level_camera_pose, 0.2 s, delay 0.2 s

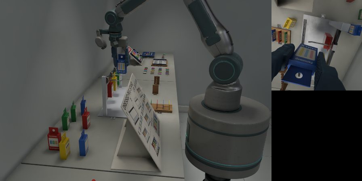R -98 328 1318, 3 99 14, -98 0 22, 49. Base. Camera 611, 0 34 94, 100 -1 0
R476582580503599514402500522049 B500500500

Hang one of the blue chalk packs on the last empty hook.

R481582592498599515400499492039
